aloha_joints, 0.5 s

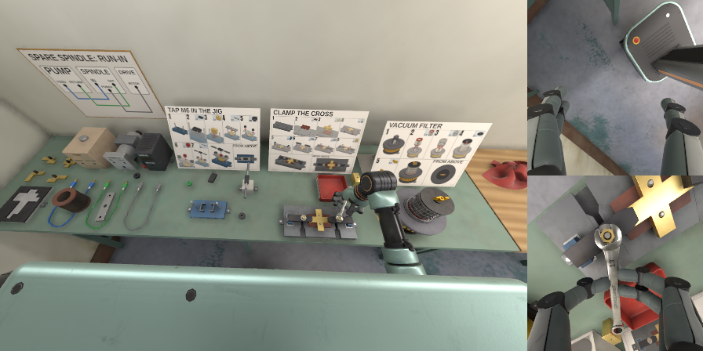R joints -4 21 110 23 -99 -52, 414 -314 929, 9 4 -100, 50 86 8, 8, tips 0 -14 130, 12 11 131, -12 10 131. L joints -58 32 123 18 -62 69, 108 330 832, 0 0 -100, -64 -77 0, 126, tips 0 75 145, 12 -74 147, -12 -74 147. Torso joints 861. Base. Camera 121 3 1609, 54 2 -84, 3 -100 0
[-1.014, 0.554, 2.139, 0.322, -1.078, 1.200, 1.00, 0.000, 0.075, 0.145, 0.012, -0.074, 0.147, -0.012, -0.074, 0.147, -0.066, 0.365, 1.913, 0.408, -1.728, -0.910, 0.06, 0.000, -0.014, 0.130, 0.012, 0.011, 0.131, -0.012, 0.010, 0.131, 0.861, 0.000, 0.000, 0.000]

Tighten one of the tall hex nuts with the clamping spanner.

[-1.014, 0.554, 2.140, 0.321, -1.078, 1.200, 1.00, 0.000, 0.075, 0.145, 0.012, -0.074, 0.147, -0.012, -0.074, 0.147, -0.149, 0.456, 1.975, 0.433, -1.687, -0.310, 0.00, 0.000, -0.004, 0.124, 0.012, 0.002, 0.126, -0.012, 0.001, 0.125, 0.861, 0.000, 0.000, 0.000]
